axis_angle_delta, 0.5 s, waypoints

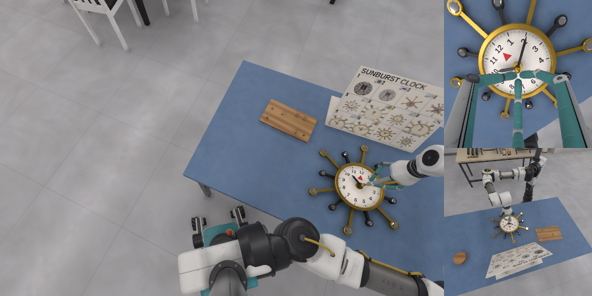R 163 -652 928, 0 0 -100, -92 38 0, 6, tips 0 -9 198, 9 5 199, -8 5 199. Base. Camera 133 -24 1755, 35 -7 -93, -22 -98 -1

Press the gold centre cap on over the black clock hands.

position: -0.5 0.1 9.7; rotation: 0.26 0.91 0.32 0.1; gripper: 6.8; thumb: 0.0 -3.4 0.1; index: 2.8 1.6 0.0; middle: -2.9 1.7 0.0
base: 0.0 0.0 0.0
